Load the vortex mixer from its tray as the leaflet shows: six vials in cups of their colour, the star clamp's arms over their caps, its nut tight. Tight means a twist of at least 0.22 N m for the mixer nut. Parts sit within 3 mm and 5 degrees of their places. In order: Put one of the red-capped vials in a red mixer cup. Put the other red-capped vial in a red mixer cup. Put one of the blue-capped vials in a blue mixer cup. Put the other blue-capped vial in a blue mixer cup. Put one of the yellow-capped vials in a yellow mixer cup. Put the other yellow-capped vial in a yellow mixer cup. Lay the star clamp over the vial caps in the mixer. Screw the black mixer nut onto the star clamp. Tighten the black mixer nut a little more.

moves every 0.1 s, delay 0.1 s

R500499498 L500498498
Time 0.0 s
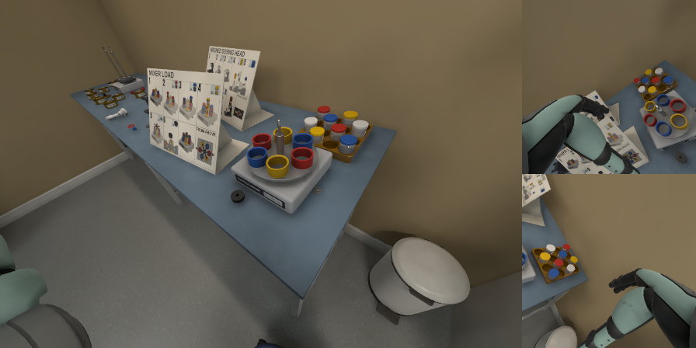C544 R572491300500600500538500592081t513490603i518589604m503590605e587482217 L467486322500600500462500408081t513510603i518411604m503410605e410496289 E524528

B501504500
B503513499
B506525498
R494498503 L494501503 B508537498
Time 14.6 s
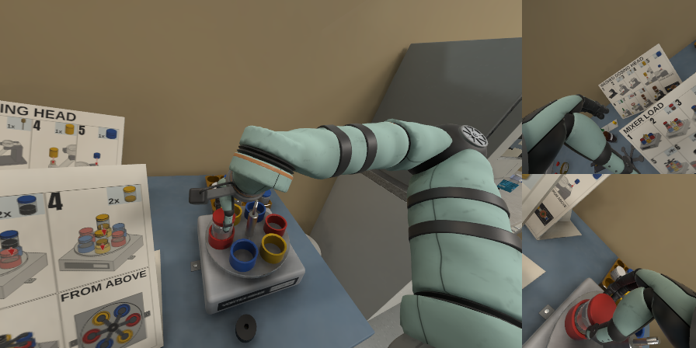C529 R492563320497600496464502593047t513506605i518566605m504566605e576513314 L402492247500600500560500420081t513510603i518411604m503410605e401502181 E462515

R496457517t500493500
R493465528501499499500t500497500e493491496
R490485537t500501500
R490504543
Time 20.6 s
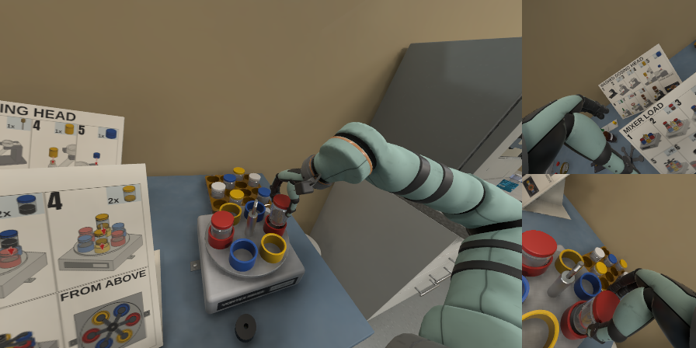C529 R524565332501600500452501588039t513509605i518561605m503561605e608534300 L402492247500600500560500420081t513510603i518411604m503410605e401502181 E462515

R501512499e501505501
R501511499
R500511499
R500510499
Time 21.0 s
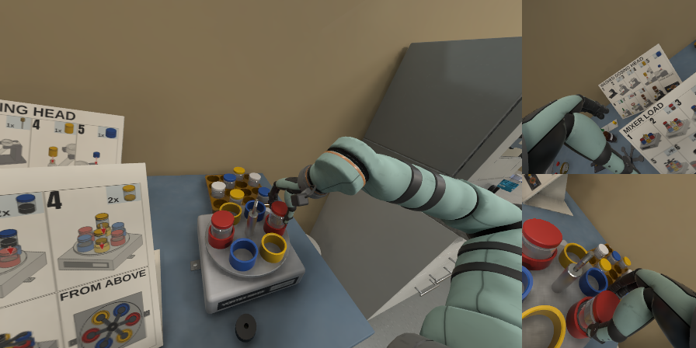C529 R524571332501600500452501588039t513509605i518561605m503561605e609535300 L402491247500600500559500420081t513510603i518411604m503410605e401502181 E462515

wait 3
R501499499
Rt501511499i499495499m500496499
Rt500504500i500498500m500499500
Rt500499500i500501500m500501500
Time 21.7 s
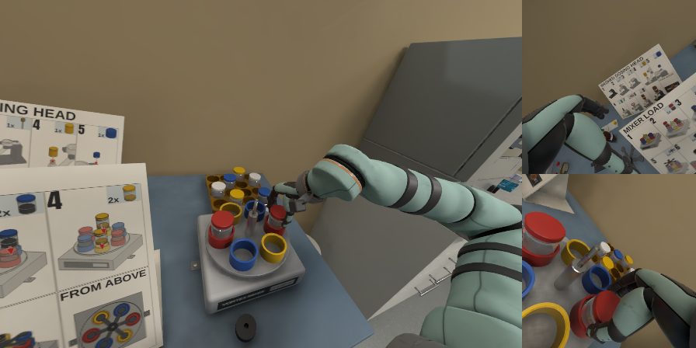C529 R524572332501600500452501588040t513509605i518562605m503561605e609535300 L402491247500600500560500420081t513510603i518411604m503410605e401502181 E462515

R500498499t500499500m500501500
R500496499t500498500i500502500m500502500
R500487499t500498500i500502500m500502500
R499475500t500495500i500507500m500507500
R497463502t500491500i500513500m500514500
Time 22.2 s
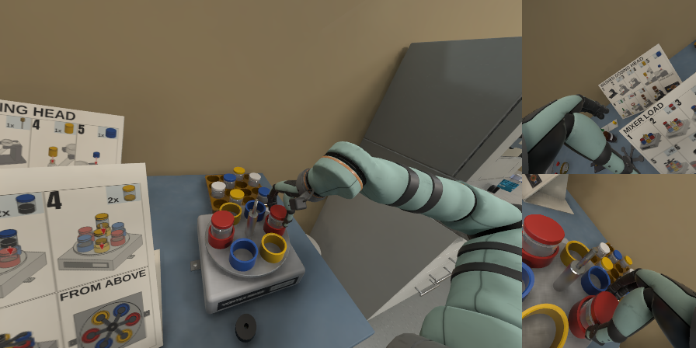C529 R524567332501600500452500588047t513505605i518565605m503565605e608534300 L402491247500600500560500420081t513510603i518411604m503410605e401502181 E462515

R492455504501501500500t500493500i500512500
R483457511500502500500t500498500
R473466518500502500500t500502500
R466486523501502500500e466474518
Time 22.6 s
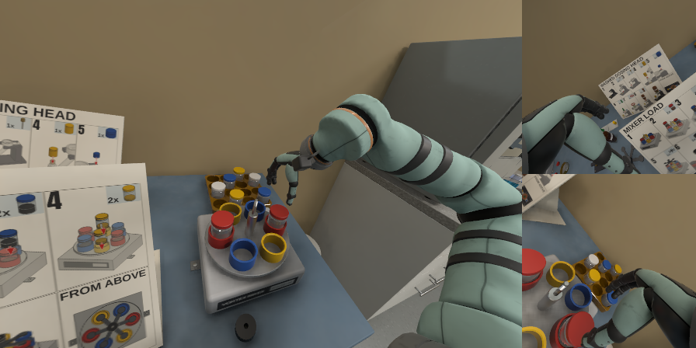C529 R518552336501600499453501588065t513500605i518577605m503577605e599526307 L402491247500600500560500420081t513510603i518411604m503410605e401502181 E462515

R462506527501502500500e465478517
R464517529501502501500
R467522531501502501500
R471524534501502501500
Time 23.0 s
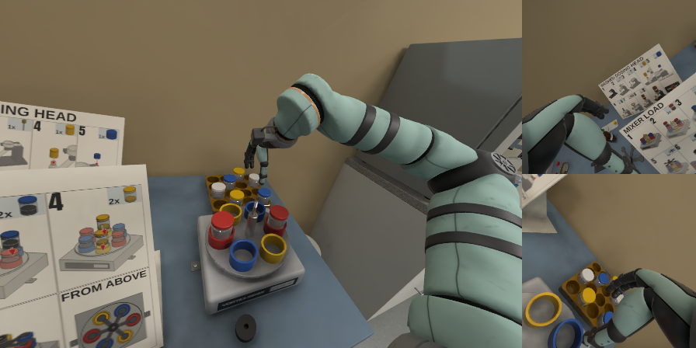C529 R502555349501600499456501590063t513501605i518577605m503577605e584519314 L402492247500600500560500420081t513510603i518411604m503410605e401503181 E462515

R475525537501502501500
R480525541501502501500
R485524543501502501500
R490524544502502501500
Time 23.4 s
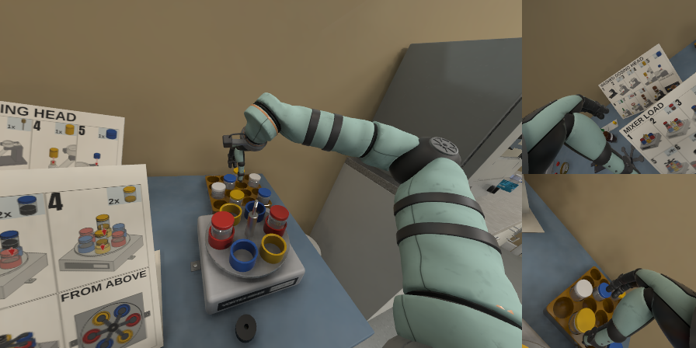C529 R491566366501600499459502591063t513501605i518577605m503577605e571522321 L402492247500600500560500420081t513510603i518411604m503410605e401502180 E462515

R493524545502502501500
R494523544501502501500e472514511
R496522541
R498520530502501501500
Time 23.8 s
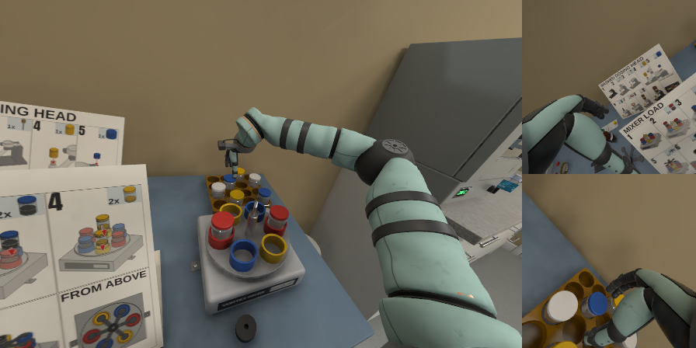C529 R487577387500600498461502592063t513501605i518577605m503577605e559528325 L402492247500600500560500420081t513510603i518411604m503410605e401502180 E462515

R499517517502501500500
R500509507
hold
hold
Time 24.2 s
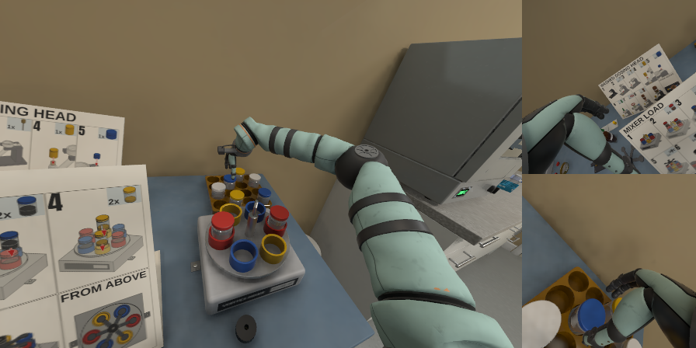C529 R487582392500600500462500592063t513501605i518577605m503577605e556531326 L402492247500600500560500420081t513510603i518411604m503410605e401502180 E462515

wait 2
R501499499
hold
R501499500
hold
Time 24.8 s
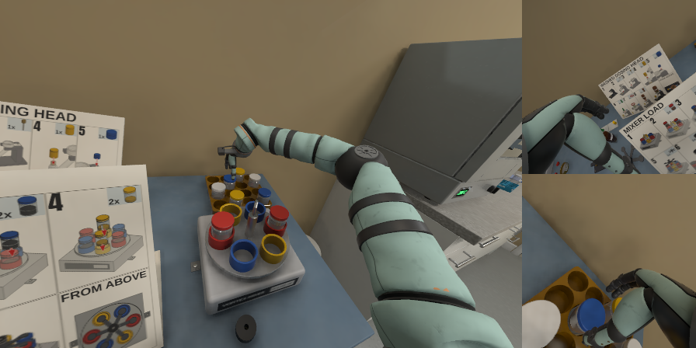C529 R487582392500600500462500593063t513501605i518577605m503577605e556531327 L402492247500600500560500420081t513510603i518411604m503410605e401502180 E462515

hold
hold
R500504498t500504500i499495500m500495500
R500510498
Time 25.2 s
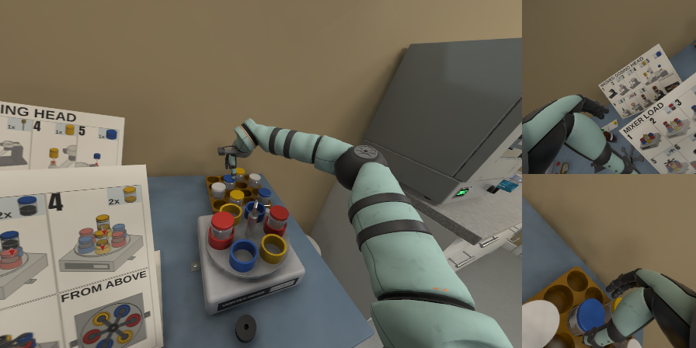C529 R487584392500600500462500593061t513502605i518576605m503576605e556531327 L402492247500600500560500420081t513510603i518411604m503410605e401502180 E462515

R501515499t500504500i500495500m500495500
R501517499500501501500t500504500i500495500m500495500
R501514498t499504500i500495500m500495500
R501510498t499504500i500495500m500495500
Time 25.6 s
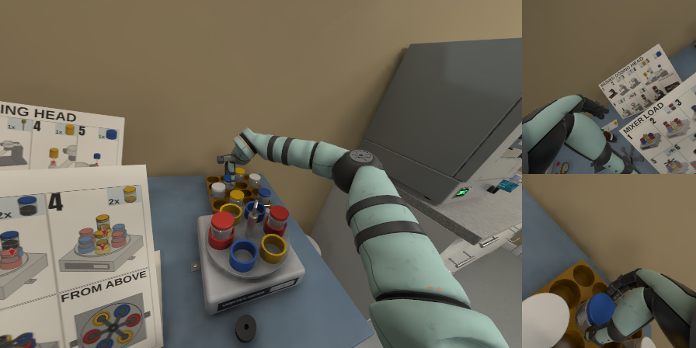C529 R487591392500600500463500593050t513507605i518569605m503569605e556534327 L402492247500600500560500420081t513510603i518411604m503410605e401502180 E462515

R501504499t500504500i500495500m500495500
R500500499t500504500i500495500m500495500
Rt500504500i500495500m500495500
Rt500499500i500499500m500495500
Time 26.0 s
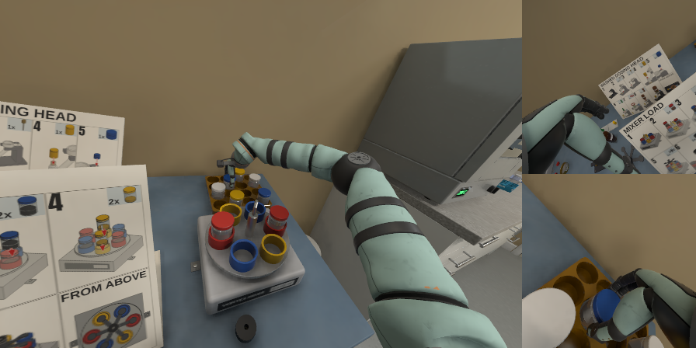C529 R487592392499600500463500593041t513510605i518564605m503563606e556535328 L402492247500600500560500420081t513510603i518411604m503410605e401502180 E462515

Rt500503500i500498500m500499500
R501498499t501510499i500495499m500498499
R501492499t501517497i500491498m500497498
R501485499t501518497i500490498m500495498
R500482498t501518497i500488498m501493499
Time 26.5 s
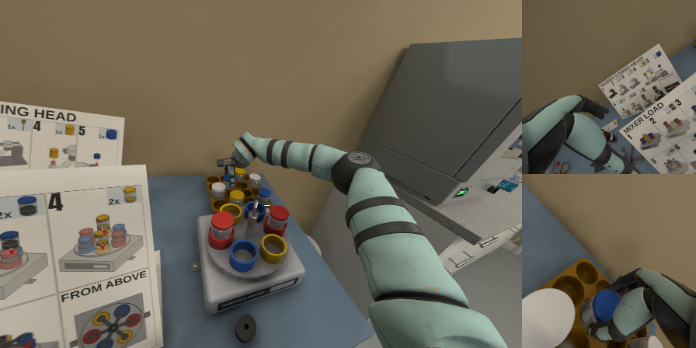C529 R487591392500600500463500593039t513512604i518564605m503563605e556534327 L402492247500600500560500420081t513510603i518411604m503410605e401502180 E462515

R501480498
R503475495i499488498
R505469490500501500500t501515498i499490498m500495498
R510466479500502500500t500512499i499492499m500495499
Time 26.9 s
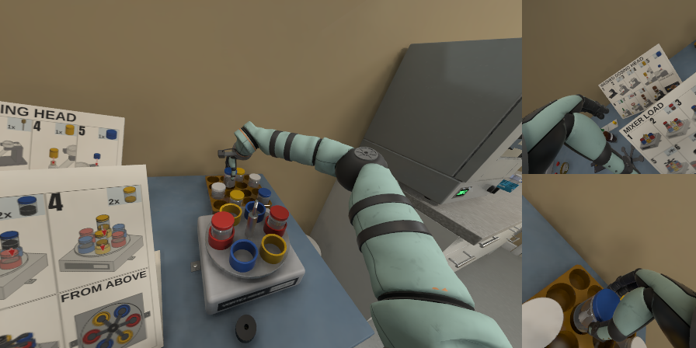C529 R487581391499600500463500593038t513512604i518563605m504562606e559529326 L402492247500600500560500420081t513510603i518411604m503410605e401502180 E462515

R515466469500503500500t501514498i499491498
R519471462500504499500t501516498i499490498m500495499
R520478459499504499500t501518497i499488498m500494498
R520483457499503500500i500489498
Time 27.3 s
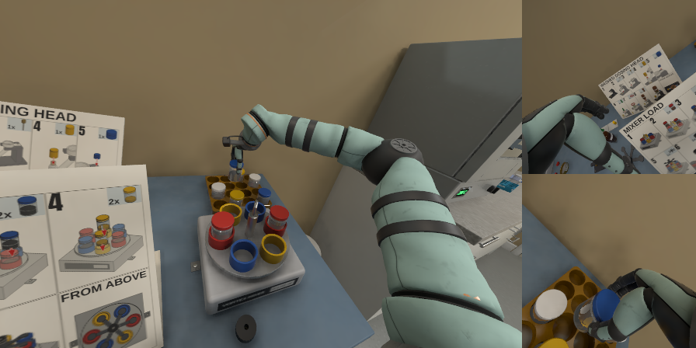C529 R495568376500600501468499595039t513511605i517563605m503562605e571522321 L402492247500600500560500420081t513510603i518411604m503410605e401502180 E462515

R521487456499503500500
R522488455499503499500
R522489456499503499500
R521489457499503499500
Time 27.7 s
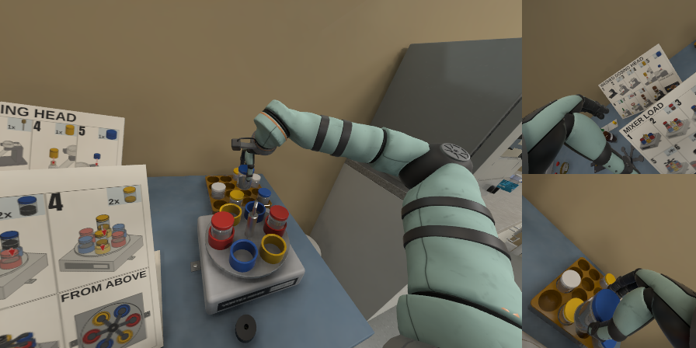C529 R504563357499600501472498596038t513512605i518563605m503562605e584521315 L402492247500600500560500420081t513510603i518411604m503410605e401502180 E462515

R520491460498503499500
R515497470
R509503481499501499500
R504503490
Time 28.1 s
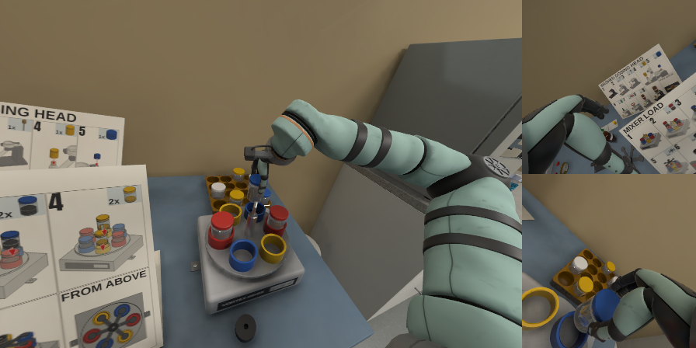C529 R510561344500600501475499597038t513512605i518563605m503562605e591523311 L402492247500600500560500420081t513510603i518411604m503410605e401503181 E462515

R501500496499501500500t501515498i499490498m501495499
Rt501513498i499492498m501496499
hold
R501499499
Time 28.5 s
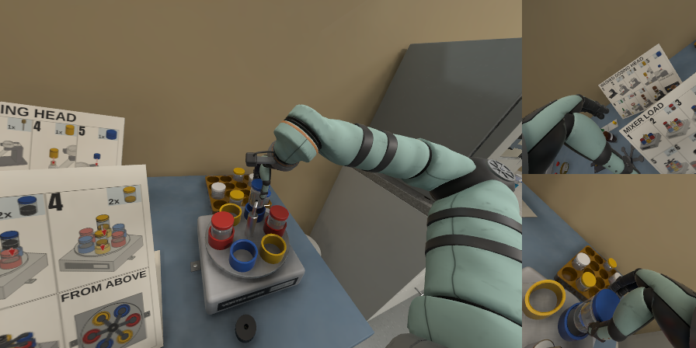C529 R511562343500600500476500597039t513511605i518563605m504562605e592523311 L402492247500600500560500420081t513510603i518411604m503410605e401503181 E462515

R501503499499500500500
R501507499499500501500
R501510499499500501500
R501511499
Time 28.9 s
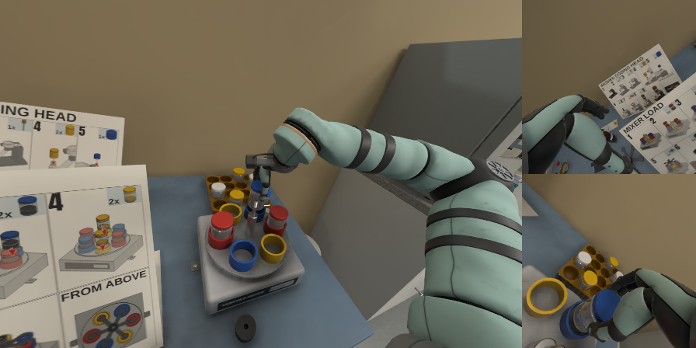C529 R511566343499600498476501597039t513511604i518563605m504562605e592524311 L402492247500600500560500420081t513510603i518411604m503410605e401503181 E462515

R501511499
R501512499
R500511499
R500509498
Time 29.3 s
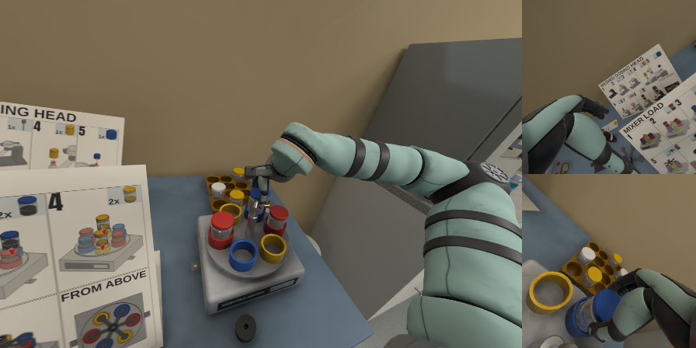C529 R511572343499600498476502597039t513511604i518563605m504562605e592525312 L402492247500600500560500420081t513510603i518411604m503410605e401503181 E462515

R501505498
hold
hold
Rt500514498m500496499
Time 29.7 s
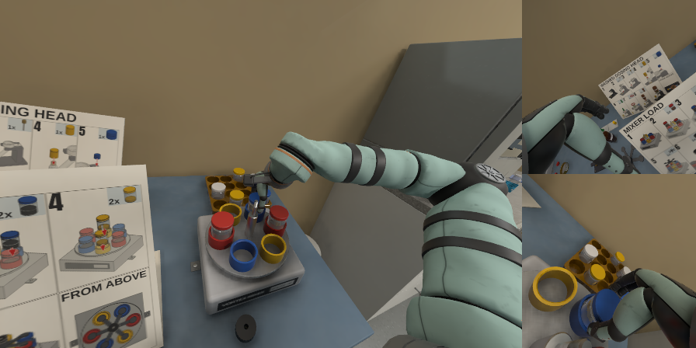C529 R511573343499600498476501597039t513511604i518563605m504562605e592526312 L402492247500600500560500420081t513510603i518411604m503410605e401503181 E462515

Rt500511499i500494499m500497499
Rt500504500i500498500m500499500
R500498500t500499500i500501500m500501500
Rt500499500i500501500m500501500
R501497499t500498500i500502500m500502500
R501489499t500498500i500502500m500503500
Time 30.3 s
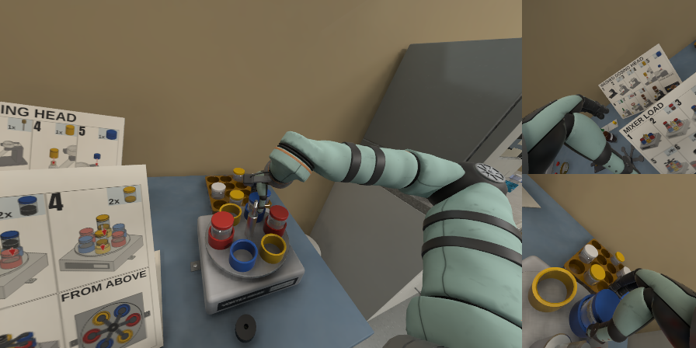C529 R511572343499600498476502597044t513509605i518565605m504564605e592525312 L402492247500600500560500420081t513510603i518411604m503410605e401503181 E462515

R501478501t500495500i500506500m500507500
R502467505501504500500t500491500i500512500m500513500e494489498
R504463512501510500500
R507475525500513499500t500497500
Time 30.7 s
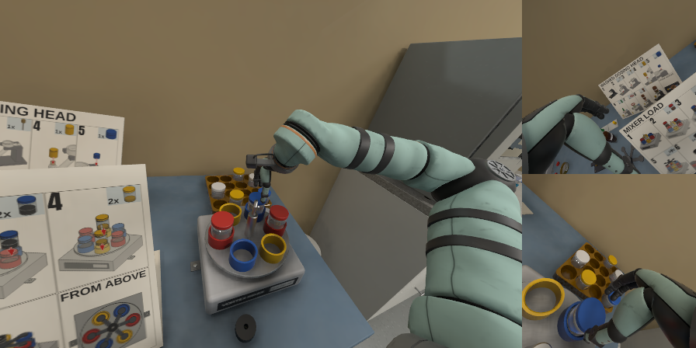C529 R512559347498600499486501599063t513500605i518576605m503576605e591522311 L402492247500600500560500420081t513510603i518411604m503410605e401502181 E462515

R509493536500514499500m500502500
R510510539501514499500
R510521538501514500500
R510527537502514500500
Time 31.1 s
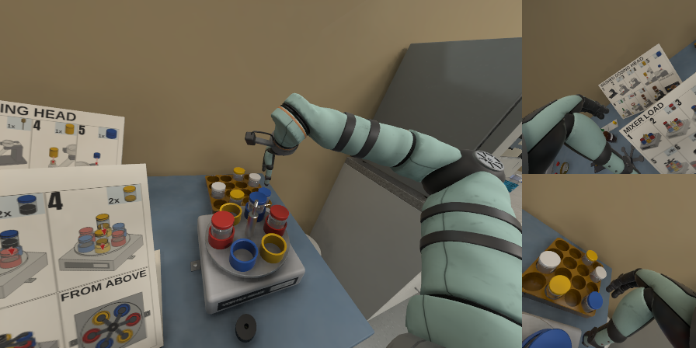C529 R516563362499600498504502600064t513501605i518577605m503577605e587521313 L402492247500600500560500420081t513510603i518411604m503410605e401502181 E462515

R510529535502514499500
R509531530502514499500
R507531524501512500500
R505526515501507500500
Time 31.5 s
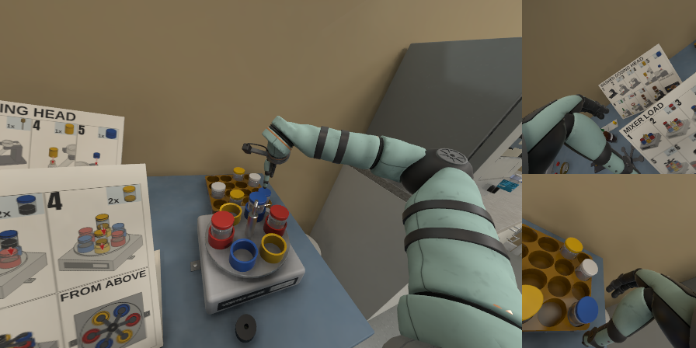C529 R520576376500600499525501597064t513501605i518577605m503577605e581524318 L402492247500600500560500420081t513510603i518411604m503410605e401502180 E462515

R503519507
R501510502
hold
hold
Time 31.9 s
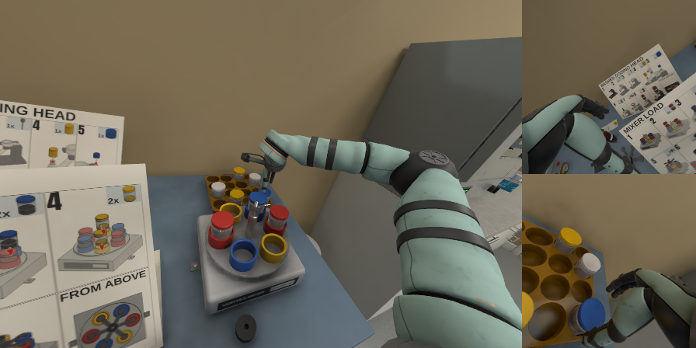C529 R520582378500600500527500596064t513501605i518577605m503577605e579526319 L402491247500600500560500420081t513510603i518411604m503410605e401502180 E462515

hold
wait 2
R501504499t500504500i500494500m500495500
R501511499
R500515500t500504500i500494500m500495500
